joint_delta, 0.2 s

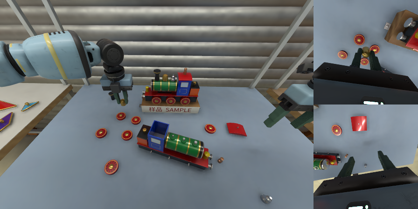R joints 149 70 -101 115 -76 99 -135, 442 -363 179, 0 1 -100, 0 -100 -1, 70. L joints 138 29 -106 81 104 -84 55, 595 173 113, 0 1 -100, 8 -100 -1, 23. Torso joints 321. Base. Camera 224 3 446, 73 3 -69, 4 -100 0

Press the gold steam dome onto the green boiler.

R499501499501499499500501 L526471514553522490539477 T501 B500500500
